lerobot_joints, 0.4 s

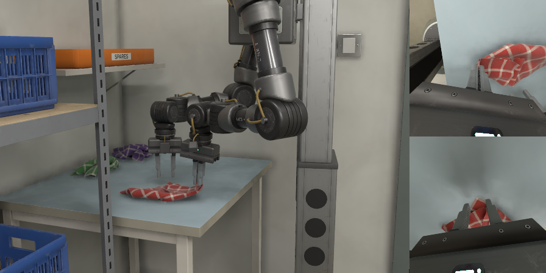R joints 9 -6 -31 79 -41 -89 -31, 375 -1 825, 0 3 -100, -97 -24 0, 36. L joints -18 15 -41 115 17 -85 -79, 234 127 841, 9 -7 -99, 96 -26 10, 2. Torso joints 945. Base. Camera -78 1489 1236, 21 -96 -18, -98 -21 -1
{"right_j1.pos": 9.1, "right_j2.pos": -6.3, "right_j3.pos": -31.3, "right_j4.pos": 78.9, "right_j5.pos": -41.1, "right_j6.pos": -88.9, "right_j7.pos": -31.3, "right_grip.pos": 33, "left_j1.pos": -17.9, "left_j2.pos": 15.0, "left_j3.pos": -41.4, "left_j4.pos": 115.0, "left_j5.pos": 16.8, "left_j6.pos": -85.1, "left_j7.pos": -78.5, "left_grip.pos": 2, "t1.pos": 944.5, "forward.pos": 0.0, "left.pos": 0.0, "turn_left.pos": 0.0}

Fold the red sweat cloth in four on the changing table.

{"right_j1.pos": 10.4, "right_j2.pos": -6.5, "right_j3.pos": -33.5, "right_j4.pos": 76.9, "right_j5.pos": -40.6, "right_j6.pos": -89.3, "right_j7.pos": -31.0, "right_grip.pos": 33, "left_j1.pos": -17.9, "left_j2.pos": 14.9, "left_j3.pos": -41.4, "left_j4.pos": 115.0, "left_j5.pos": 16.8, "left_j6.pos": -85.1, "left_j7.pos": -78.6, "left_grip.pos": 3, "t1.pos": 944.5, "forward.pos": 0.0, "left.pos": 0.0, "turn_left.pos": 0.0}
